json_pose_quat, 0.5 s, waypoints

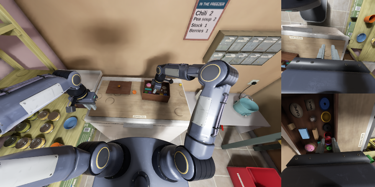R 542 -94 124, 1 14 -99, -99 12 0, 23. L 293 289 262, 0 0 -100, 1 100 0, 20. Base. Head 2 53. Camera 46 3 737, 60 2 -80, 4 -100 0
{"right": {"position": [0.542, -0.094, 0.124], "rotation": [0.051, -0.663, 0.745, 0.047], "gripper": 0.023}, "left": {"position": [0.293, 0.289, 0.262], "rotation": [0.001, -0.003, -1.000, 0.002], "gripper": 0.020}, "base": [0.000, 0.000, 0.000], "head": [0.036, 0.926]}

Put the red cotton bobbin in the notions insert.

{"right": {"position": [0.542, -0.095, 0.093], "rotation": [0.052, -0.663, 0.745, 0.047], "gripper": 0.020}}
